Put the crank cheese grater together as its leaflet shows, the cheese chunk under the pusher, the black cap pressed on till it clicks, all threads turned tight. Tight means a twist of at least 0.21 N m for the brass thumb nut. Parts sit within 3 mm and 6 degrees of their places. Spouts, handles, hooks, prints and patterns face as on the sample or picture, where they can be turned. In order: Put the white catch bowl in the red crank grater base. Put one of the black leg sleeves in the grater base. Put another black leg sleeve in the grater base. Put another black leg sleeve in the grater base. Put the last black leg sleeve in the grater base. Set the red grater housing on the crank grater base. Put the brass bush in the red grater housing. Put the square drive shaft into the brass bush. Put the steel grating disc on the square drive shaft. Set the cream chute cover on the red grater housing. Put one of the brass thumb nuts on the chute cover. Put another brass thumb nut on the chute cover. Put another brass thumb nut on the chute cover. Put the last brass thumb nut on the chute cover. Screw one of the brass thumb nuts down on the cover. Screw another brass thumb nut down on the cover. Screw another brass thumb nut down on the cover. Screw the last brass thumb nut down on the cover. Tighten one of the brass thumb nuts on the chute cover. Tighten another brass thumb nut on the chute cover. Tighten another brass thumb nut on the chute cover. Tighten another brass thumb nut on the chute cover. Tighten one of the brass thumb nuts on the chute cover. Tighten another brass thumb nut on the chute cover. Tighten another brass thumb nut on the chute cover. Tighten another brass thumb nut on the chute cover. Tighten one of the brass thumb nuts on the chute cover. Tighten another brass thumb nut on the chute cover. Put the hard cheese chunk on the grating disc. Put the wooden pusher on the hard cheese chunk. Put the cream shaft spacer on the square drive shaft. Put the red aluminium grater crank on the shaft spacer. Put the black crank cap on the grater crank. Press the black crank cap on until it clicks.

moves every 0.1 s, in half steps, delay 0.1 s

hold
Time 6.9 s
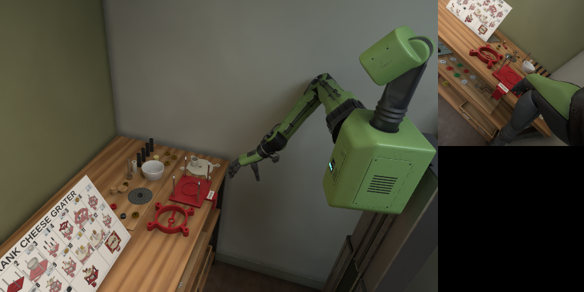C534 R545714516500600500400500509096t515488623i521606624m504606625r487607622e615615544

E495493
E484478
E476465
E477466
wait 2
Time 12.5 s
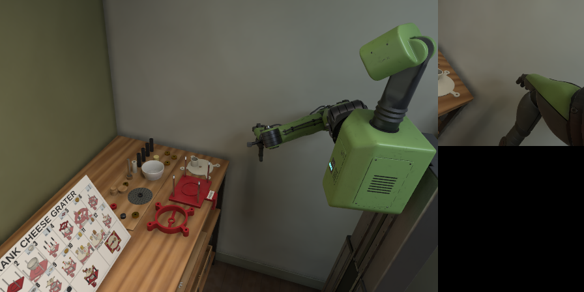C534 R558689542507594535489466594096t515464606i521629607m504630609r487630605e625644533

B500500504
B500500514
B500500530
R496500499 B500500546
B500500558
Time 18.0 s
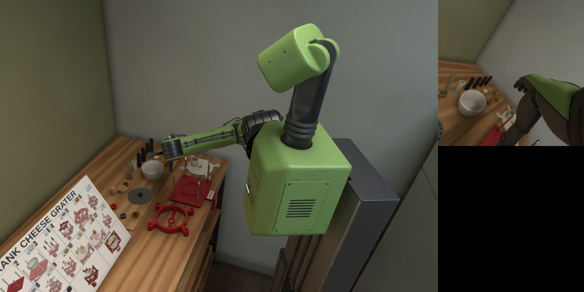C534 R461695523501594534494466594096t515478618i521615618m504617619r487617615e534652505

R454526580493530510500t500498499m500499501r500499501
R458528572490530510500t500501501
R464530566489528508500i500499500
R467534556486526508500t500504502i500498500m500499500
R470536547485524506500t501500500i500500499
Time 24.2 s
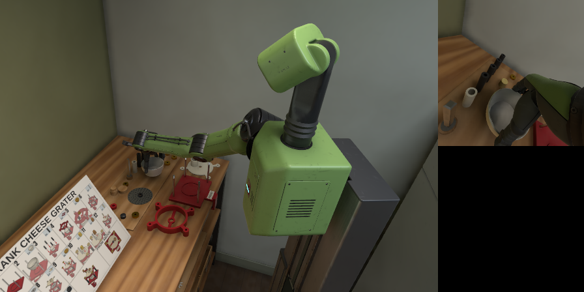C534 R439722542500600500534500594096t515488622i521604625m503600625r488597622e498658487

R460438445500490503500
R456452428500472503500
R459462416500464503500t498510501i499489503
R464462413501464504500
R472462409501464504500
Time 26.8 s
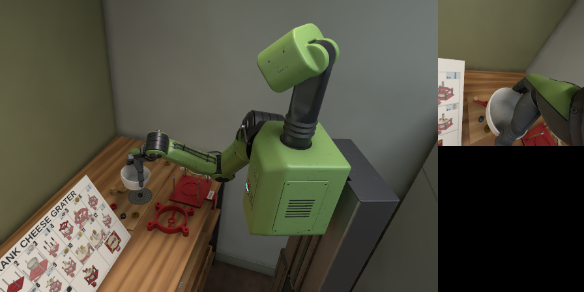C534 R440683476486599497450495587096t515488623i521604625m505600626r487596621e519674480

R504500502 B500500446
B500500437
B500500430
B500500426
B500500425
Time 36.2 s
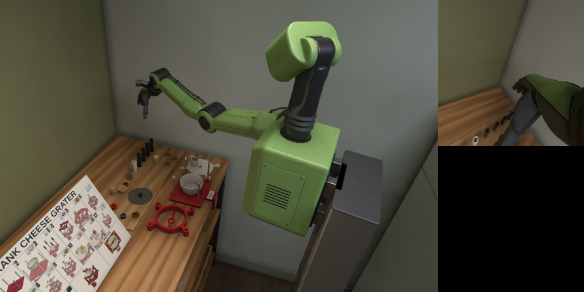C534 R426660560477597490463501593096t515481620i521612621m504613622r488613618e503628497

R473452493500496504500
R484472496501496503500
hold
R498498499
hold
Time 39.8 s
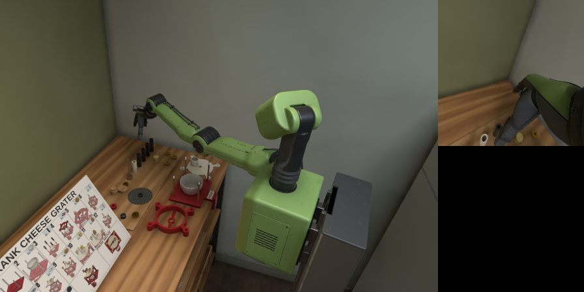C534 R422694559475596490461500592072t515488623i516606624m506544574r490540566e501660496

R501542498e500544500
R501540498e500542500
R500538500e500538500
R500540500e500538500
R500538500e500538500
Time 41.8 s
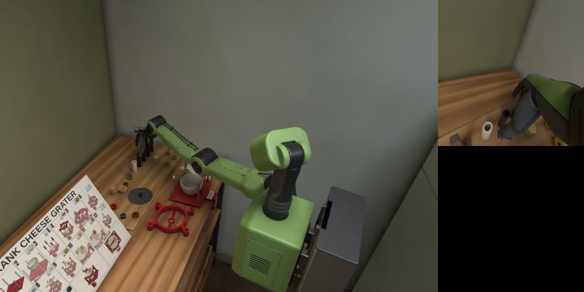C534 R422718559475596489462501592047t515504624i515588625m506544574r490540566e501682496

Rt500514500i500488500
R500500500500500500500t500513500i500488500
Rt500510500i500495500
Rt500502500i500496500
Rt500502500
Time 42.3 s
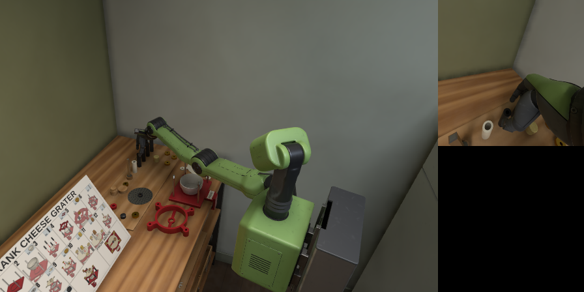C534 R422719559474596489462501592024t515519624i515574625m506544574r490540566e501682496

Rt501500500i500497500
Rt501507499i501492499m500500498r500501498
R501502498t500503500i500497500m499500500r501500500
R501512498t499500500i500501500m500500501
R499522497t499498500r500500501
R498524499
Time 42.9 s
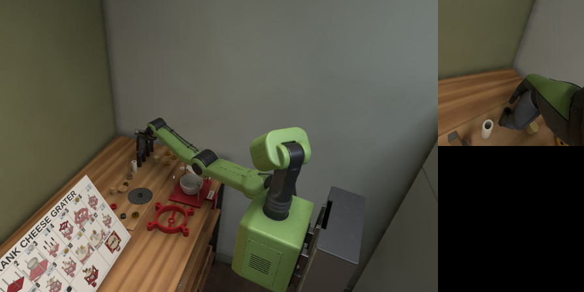C534 R422721559475596489462501593020t515522624i515571625m506544574r490540566e501684496

R500520500
R500516500
R500512500
hold
R501502498
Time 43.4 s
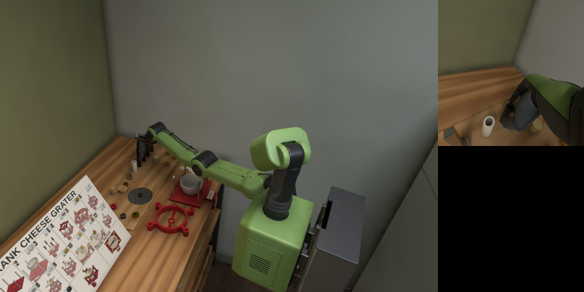C534 R422725559475596489462501593021t515522624i515572625m506544575r490540566e501684496

hold
hold
Rt500504500i499497500
Rt500505500i499496500
Ri500496500
Rt500504500i500495500
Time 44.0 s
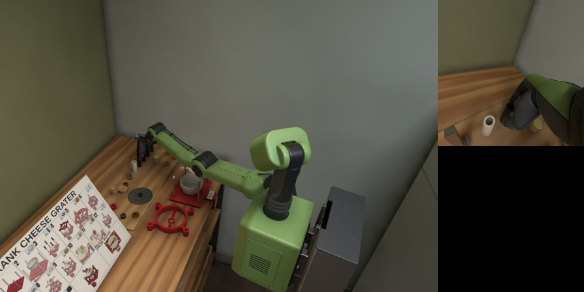C534 R422725559475596489462501593016t515525624i515569625m506544575r490540566e501685495

Rt500503500i500495500
Rt500503500i500495500
Rt500503500i500495500
Rt500503500i501495500
Rt500503500i501495500
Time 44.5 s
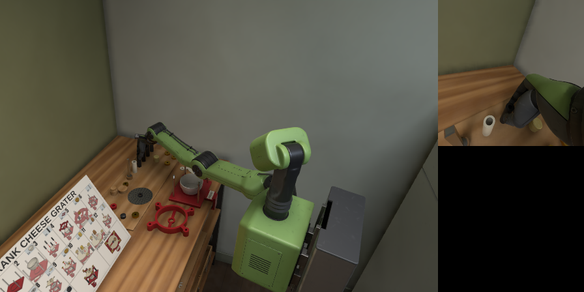C534 R422725559475596489462500593008t515530624i515563626m506544575r490540566e501685495

Rt500501500i500497499
Rt501506498i501494497m500500498r500500498
Rt501511497i501490496m500500497r500500497
Rm500500497r500500497
Rm500500497r500500497
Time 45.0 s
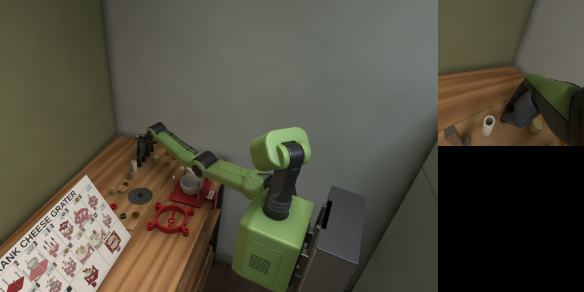C534 R422725559475596489462501593007t515530624i516560625m507544573r490540565e501685495

Rm500500497r500500497
Rm500500497r500500497
Rm500500497r500500497
R500492500
R500484500t502510497m500500497r500501497
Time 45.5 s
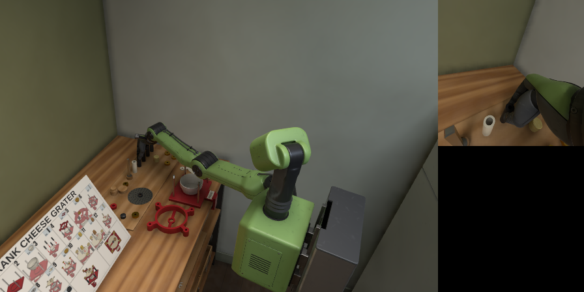C534 R422725559475596489462501593006t515531624i516560625m507544568r490540559e501685495

R500476500
R500468500m500500497r500501498
R499454497
R496438490502498501500m500501498r500501499
R491426475502494501500
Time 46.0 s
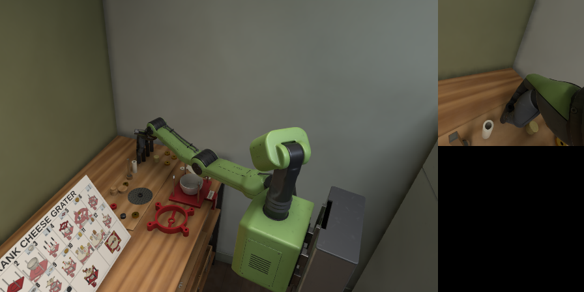C534 R422718559474596489462500592006t515531624i516560625m507544565r490542557e501683496

R487420458502492501500
R490416446502492501500
R494416441501492503500
R500418437501492503500
R504422437502490501500
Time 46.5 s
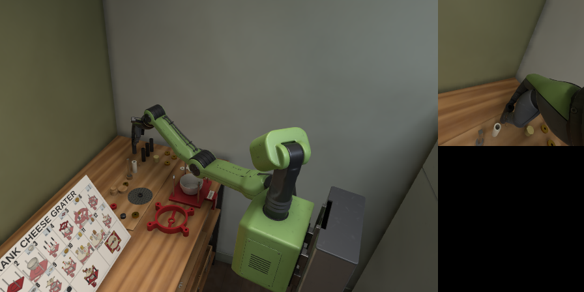C534 R419697548473596489456498590006t515531624i516560625m507545563r490542556e498682493

R509434441502492501500
R509446447501494503500
R508460460500494500500
R507472473500496500500
R504484484500498500500
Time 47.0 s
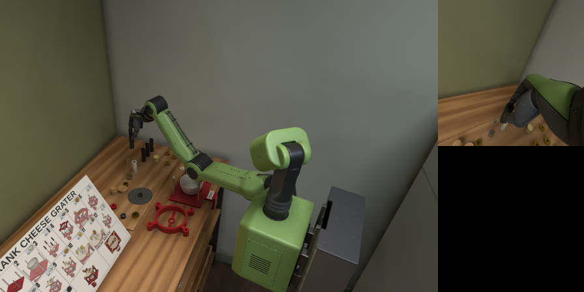C534 R422679533473596489450496586006t515531624i516560625m507545563r490542556e496683489

hold
hold
R498500499
hold
hold
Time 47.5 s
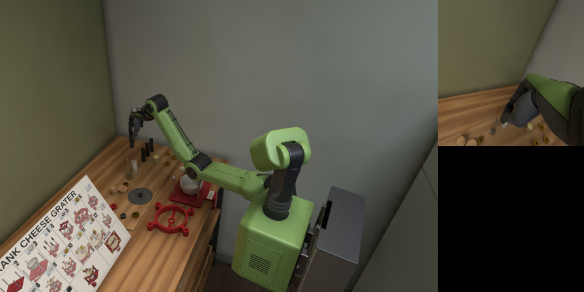C534 R422678532473595489449496586006t515531624i516560625m507545563r490542556e495683489

hold
B500500496
B500500484
B500500466
R504500501 B500500449
R505500504 B500500438
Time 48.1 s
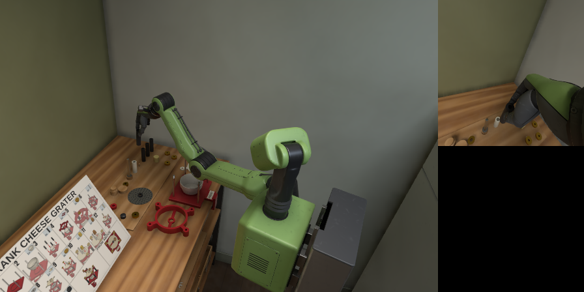C534 R431678541472596490455496589006t515531624i516560625m507545563r490542556e500683492

B500500433
B500500434
B500500439
B500500450
B500500465
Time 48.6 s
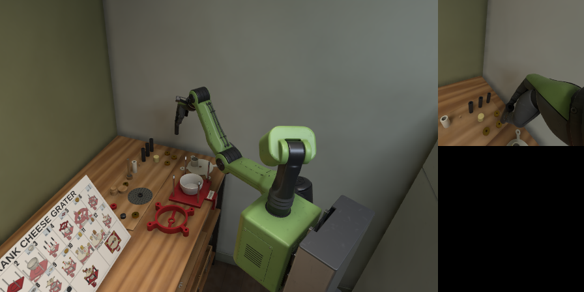C534 R470678567470596497477496597006t515531624i516560625m507545563r490542556e525683503

R498500498 B500500483
R496500498
R496500498
hold
hold
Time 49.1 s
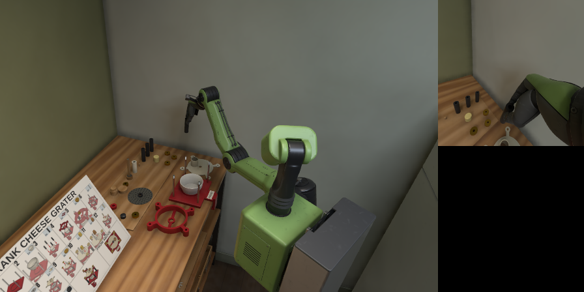C534 R478678571470595499482496598006t515531624i516560625m507545563r490542556e532683505

R500502488500498500500
R497504474502496500500
R496506458502494500500
R500508446502494500500
R503512432502492500500
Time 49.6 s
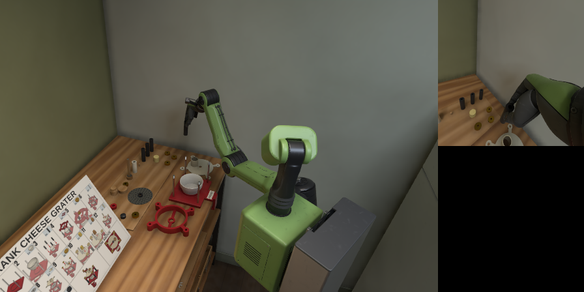C534 R477680563470595499478494597006t515531624i516560625m507545563r490542556e531690503

R505514420502490500500
R510516414502490502500
R511520418500490502500
R508530444494494498500
R501540474488498493500
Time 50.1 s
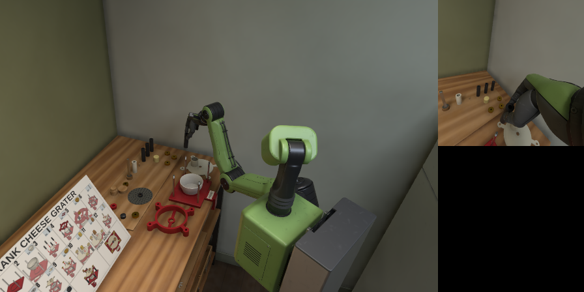C534 R480685543470595498471493595006t515531624i516560625m507545563r490542556e531704496

R496540494486502493500
R496530502488504493500
R498514504
hold
R500498500500500500500
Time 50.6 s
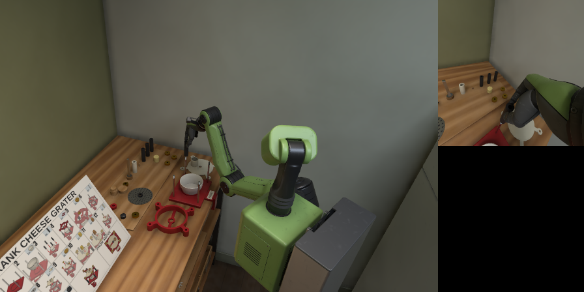C534 R480692543473596491473502596006t515531624i516560625m507545563r490542556e531705495

hold
hold
hold
R498504500
R498508500
R498510500
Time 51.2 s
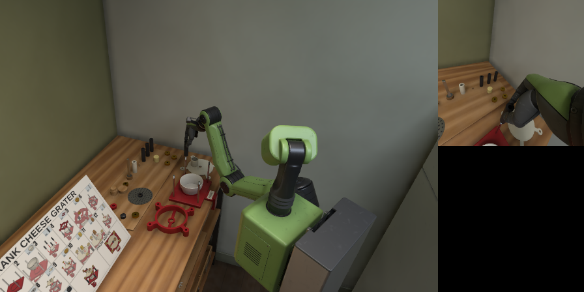C534 R479692543473596491472502596006t515531624i516560625m507545563r490542556e531705495

R498508500
R500508498
R500508498
R500508500
hold
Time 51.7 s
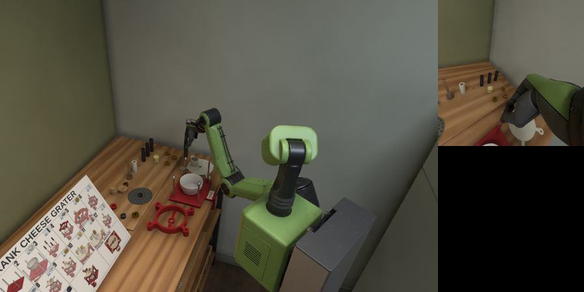C534 R479693542473596491472501596006t516532624i516560625m507545563r490542556e531706494

hold
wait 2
R500500500
R500494500
R500494500
hold
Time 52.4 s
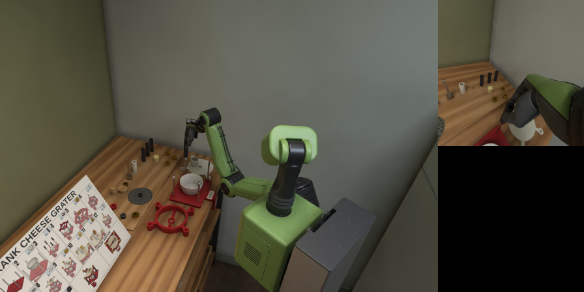C534 R479693543473596490472502596006t516531624i516561625m507545563r490542556e531705494

hold
hold
hold
R500502498502498500500
hold
R500504498
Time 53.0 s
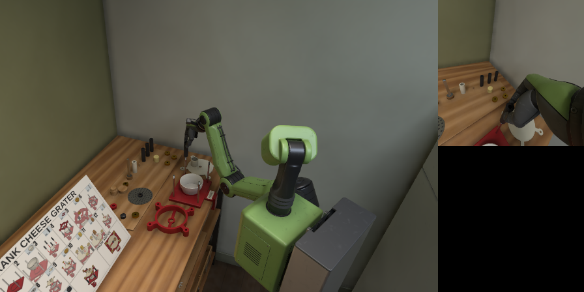C534 R479693542473596491472501596006t516531624i516561625m507545563r490542556e531706494

R500506498
R500508500
R500508500
hold
hold
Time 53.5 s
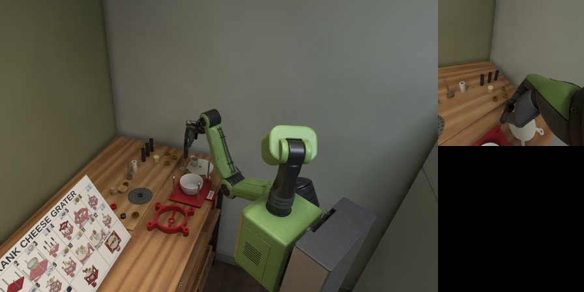C534 R479694542473596491472501596006t516531624i516561625m507545563r490542556e532707494

hold
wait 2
R500508500502500500500
R498518500
R498532500
R500542500
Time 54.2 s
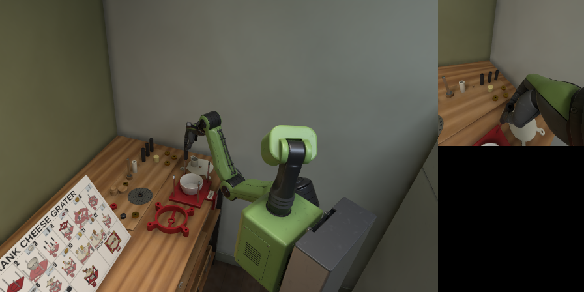C534 R479698542473596492471500596006t516531624i516561625m507545563r490542556e533710493

R500552500
R500552500
R500552498
R500552498
R500554500
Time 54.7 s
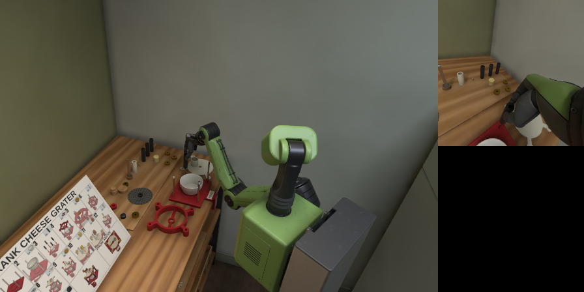C534 R479712542473596492472500596006t516531624i516561625m507545563r490542556e537719488

R500552500
R500546500
R500538500
R500524500
R498514500
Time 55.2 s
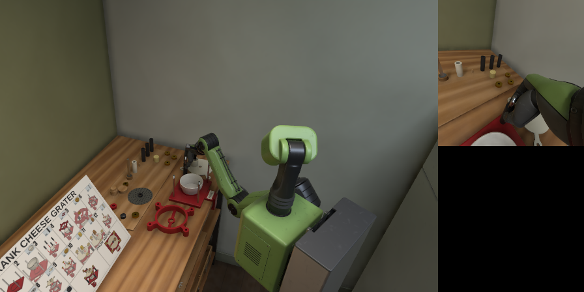C534 R479722542473596492472500596006t516531624i516560625m507545563r490542556e540724485

R498506500
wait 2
Rt500505499i501495499
Rt499500500i500500501
Rt500498500i500501500
R500502500t501497500i500503500
Rt501496500i500504499
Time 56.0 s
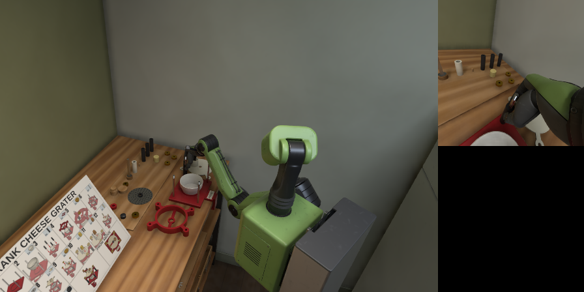C534 R479724542473596492472500596009t515529624i516562625m507545563r490542556e541725484

Rt500494500i500507500m500500502r500499502
Rt499496500i499506500m500501504r500499505
Rt499497500i499505500m500498508r500499505
Rm499498508r500499506
Ri500501500m499498505r500499505
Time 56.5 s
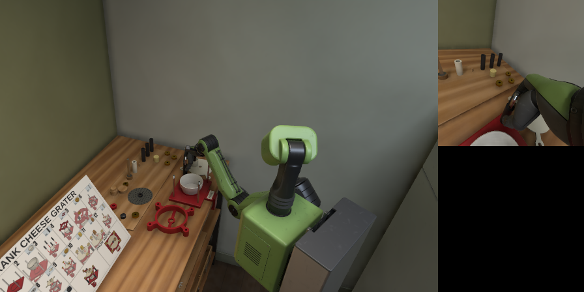C534 R479724542473596492472500596018t515524624i515570625m507544570r490541561e541725484

R502494500m500500502r500499504
R504484500m500501502
R510474502500504500500r500500501
R520468507500506500500
R527458515502508500500
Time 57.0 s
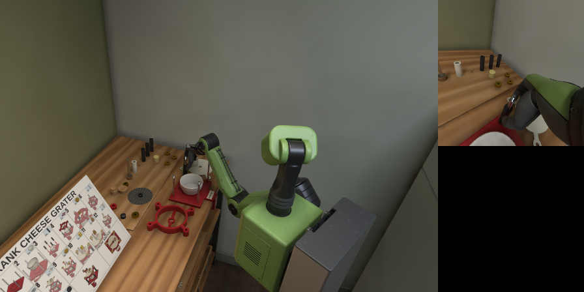C534 R481720543473596492473500596019t515523624i515571625m506544574r490540566e541723486

R527444525504510500500
R524428537506510502500
R518418543508510502500
R518412545508510504500
R520410543508510504500
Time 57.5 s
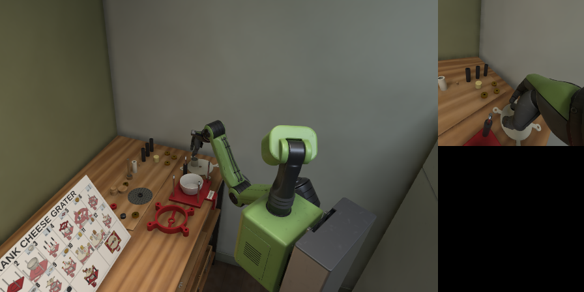C534 R487702552471596500482495598019t515523624i515571625m506544574r490540566e540712496

R524410541508510504500
R526410539508510504500
R531410535508510506500
R533410531508510506500
R533416527506510506500
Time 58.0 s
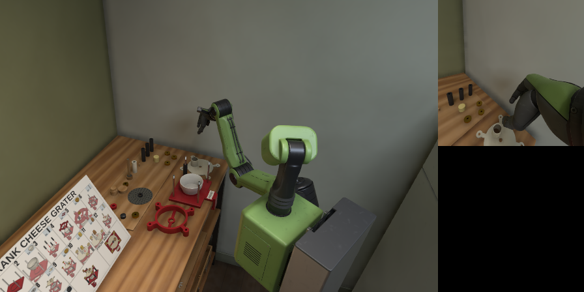C534 R494678562467594509492488599019t515523624i515571625m506544574r490540566e541696506

R531428523504510506500
R525444517504508504500
R520458511504504504500
R512472506
hold
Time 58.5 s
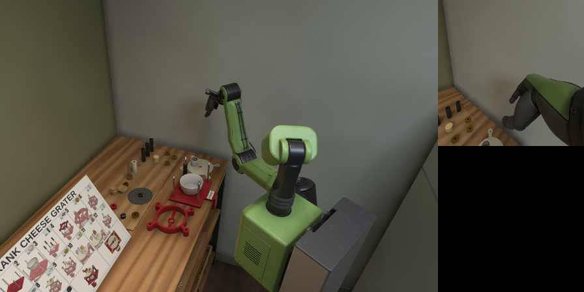C534 R500662567464592515499484599019t515523624i515571625m506544574r490540566e542686510

R500498500500500500500
R500502500
hold
B500500503
B500500513
B500500529
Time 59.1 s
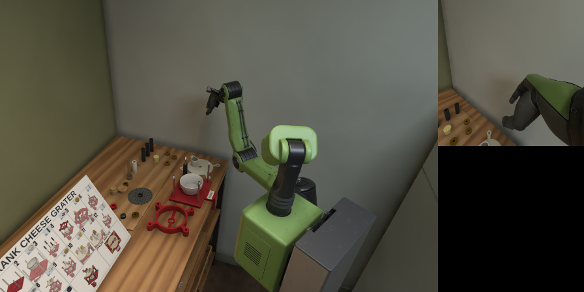C534 R500661567464592515499484599019t515523624i515571625m506544574r490540566e541686510

R496500498 B500500545
R494500498 B500500557
B500500565
R498500498 B500500571
B500500573
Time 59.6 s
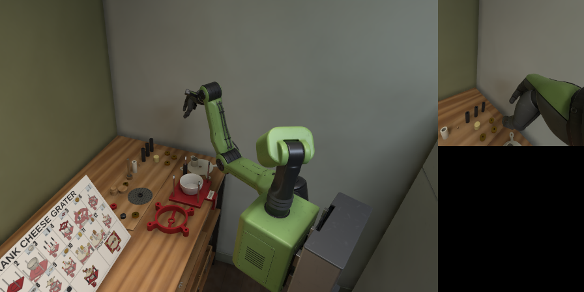C534 R471661555462592508482484597019t515523624i515571625m506544574r490540566e522686506

B500500572
B500500567
B500500559
B500500548
R502498501 B500500534
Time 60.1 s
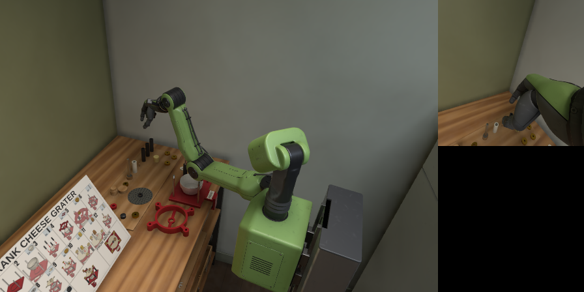C534 R431661525461592498457484589019t515523624i515571625m506544574r490540566e492686490

B500500519
R502498504
hold
hold
hold
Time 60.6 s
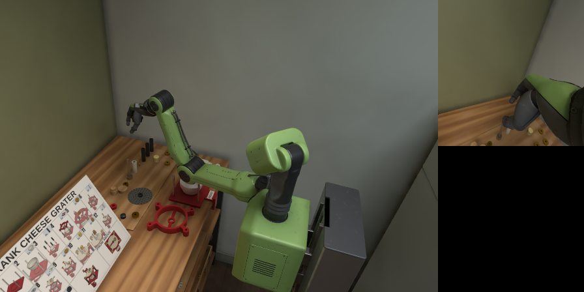C534 R425661519461592496453484587019t515523624i515571625m506544574r490540566e489686488

hold
R494506515500502500500t500498500i500501500
R485514533499504497500
R478526550498506496500
R474534564498506496500
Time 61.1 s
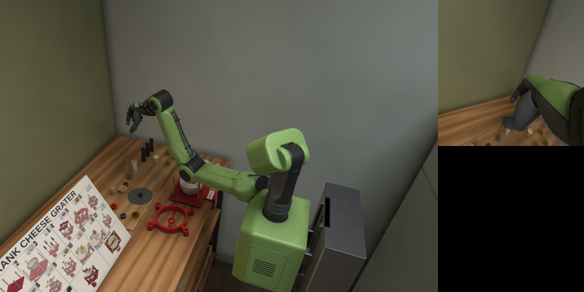C534 R423663523462592496454485587021t515522624i515572625m506544574r490540566e490685489

R473546577499508495500
R476554583496508495500
R481562587496510495500
R487566585496510495500
R496572581496510495500
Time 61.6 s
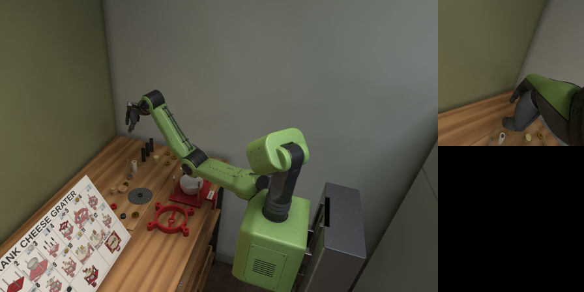C534 R417677544467594495460491591022t515521624i515572625m506544574r490540566e492680494

R502576578498510496500
R510582573498510496500
R516582570496510495500
R524584565496510495500
R529584557496510495500
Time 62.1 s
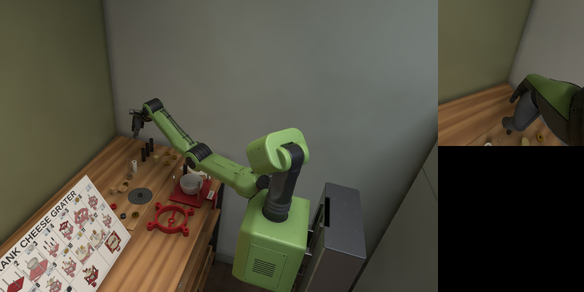C534 R419698564471595494468496595022t515521624i515572625m506544574r490540566e496676499

R529580545498508496500
R525566533497506498500
R516554516498504499500
R506538506500504500500
R502524501
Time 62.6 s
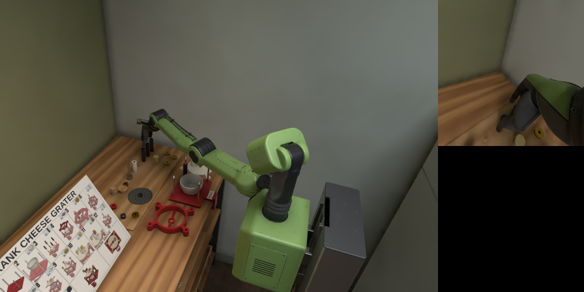C534 R425717573473596492473500596022t515521624i515572625m506544574r490540566e498675501

hold
R501500498
hold
hold
hold
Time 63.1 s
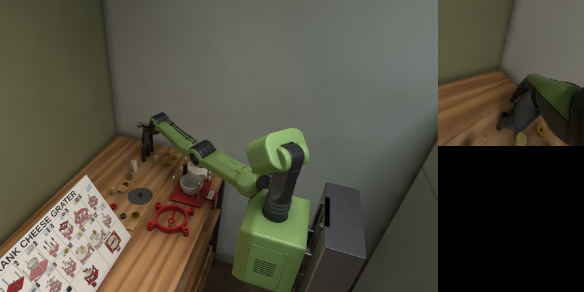C534 R425718573473596493474500597022t515521624i515572625m506544574r490540566e498676501

hold
hold
R499500497
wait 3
R499502497
R498504492500502500500
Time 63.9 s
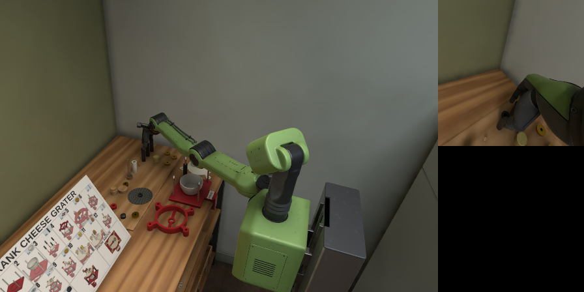C534 R425718573473596493474500597022t515521624i515572625m506544574r490540566e498677501

R498508487
R499514486501504498500
R500520488
R500524496
R500520500
